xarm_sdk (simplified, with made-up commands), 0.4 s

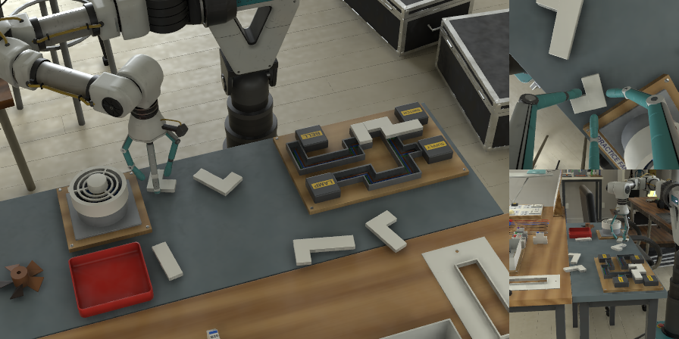R 304 -305 26, -1 0 -100, 43 -90 0, 50, tips 0 -31 200, 27 16 200, -28 16 200. Camera 1679 -414 1372, -69 17 -70, 27 96 -3
arm.set_servo_cartesian([303.7, -305.2, 25.6, -179.8, 0.3, 25.6])
arm.set_gripper_position(244)
arm.move_thumb(0.0, -31.5, 199.8)
arm.move_index(26.9, 15.6, 199.6)
arm.move_middle(-27.6, 15.9, 199.8)

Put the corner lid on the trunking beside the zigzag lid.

arm.set_servo_cartesian([304.4, -305.6, 14.3, -179.9, 0.2, 25.6])
arm.set_gripper_position(243)
arm.move_thumb(0.0, -31.8, 199.9)
arm.move_index(27.0, 15.6, 199.6)
arm.move_middle(-28.0, 16.0, 199.6)
